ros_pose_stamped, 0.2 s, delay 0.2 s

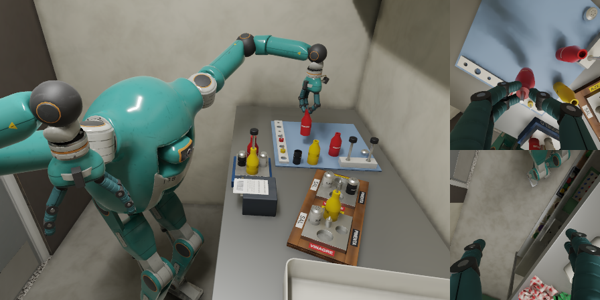R 270 -387 286, 0 0 -100, 50 87 0, 126, tips 0 -75 146, 12 74 147, -12 74 147. L 388 569 180, 0 3 -100, 85 -52 -2, 9, tips 0 13 143, 12 -13 145, -12 -13 146. Base. Camera 726 -614 707, -46 72 -53, 84 54 0
right_pose: {position: {x: 0.2705, y: -0.3865, z: 0.2861}, orientation: {x: 0.259, y: 0.966, z: 0.000, w: 0.002}}
right_gripper: {position: 0.1261}
right_thumb: {thumb_x: 0.0000, thumb_y: -0.0749, thumb_z: 0.1456}
right_index: {index_x: 0.0115, index_y: 0.0736, index_z: 0.1467}
right_middle: {middle_x: -0.0115, middle_y: 0.0736, middle_z: 0.1467}
left_pose: {position: {x: 0.3878, y: 0.5692, z: 0.1801}, orientation: {x: -0.872, y: -0.490, z: -0.004, w: 0.012}}
left_gripper: {position: 0.0091}
left_thumb: {thumb_x: 0.0000, thumb_y: 0.0131, thumb_z: 0.1434}
left_index: {index_x: 0.0115, index_y: -0.0132, index_z: 0.1453}
left_middle: {middle_x: -0.0115, middle_y: -0.0131, middle_z: 0.1458}
base: {forward: 0.0000, left: 0.0000, turn_left: 0.000}

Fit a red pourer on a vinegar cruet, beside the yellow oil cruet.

right_pose: {position: {x: 0.2706, y: -0.3866, z: 0.2856}, orientation: {x: 0.259, y: 0.966, z: 0.000, w: 0.002}}
left_pose: {position: {x: 0.4125, y: 0.4570, z: 0.1978}, orientation: {x: -0.872, y: -0.490, z: -0.001, w: 0.009}}
left_gripper: {position: 0.0000}
left_thumb: {thumb_x: 0.0000, thumb_y: -0.0248, thumb_z: 0.1160}
left_index: {index_x: 0.0115, index_y: 0.0191, index_z: 0.1271}
left_middle: {middle_x: -0.0115, middle_y: 0.0211, middle_z: 0.1256}
base: {forward: 0.0000, left: 0.0002, turn_left: 0.000}
